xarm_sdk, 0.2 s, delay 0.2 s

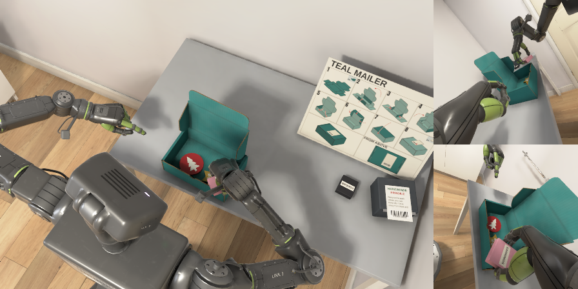R 362 -82 917, 3 -4 -100, 64 77 -1, 50, tips 15 13 125, 24 78 125, 6 78 125, -10 43 56, -22 41 51. L 374 266 917, 18 -44 -88, -36 80 -47, 0, tips 33 -78 95, 29 -110 122, 5 -40 64, -10 -38 59, -22 -37 55. Base. Camera -119 -309 2136, 43 22 -88, 47 -88 1
right.set_servo_cartesian([361.6, -81.7, 917.5, -179.4, 2.7, 140.3])
right.set_gripper_position(444)
right.move_thumb(15.0, 13.1, 124.5)
right.move_index(23.8, 78.0, 125.3)
right.move_middle(6.5, 78.4, 125.2)
right.move_ring(-10.0, 42.6, 56.1)
right.move_little(-21.6, 41.4, 51.0)
left.set_servo_cartesian([374.5, 266.0, 916.9, -151.7, -0.7, -156.0])
left.set_gripper_position(0)
left.move_thumb(32.8, -78.3, 94.8)
left.move_index(28.9, -109.8, 121.5)
left.move_middle(5.5, -40.1, 64.1)
left.move_ring(-9.8, -37.8, 59.1)
left.move_little(-22.1, -37.3, 54.7)
base.move(0.0, 0.0, 0.0)

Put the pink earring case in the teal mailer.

right.set_servo_cartesian([395.3, 8.3, 915.4, -179.7, 2.8, 138.5])
right.set_gripper_position(312)
right.move_thumb(16.0, 25.1, 123.5)
right.move_index(23.7, 71.9, 124.5)
right.move_middle(6.4, 73.4, 124.2)
right.move_ring(-10.5, 42.2, 56.4)
right.move_little(-20.9, 40.6, 51.8)
left.set_servo_cartesian([374.4, 266.2, 916.9, -151.7, -0.6, -156.0])
left.move_thumb(32.5, -78.2, 95.4)
left.move_index(28.3, -109.8, 121.6)
left.move_middle(5.5, -40.1, 64.0)
left.move_ring(-9.7, -37.5, 59.2)
left.move_little(-21.7, -37.6, 55.0)
base.move(0.1, -0.1, 0.0)
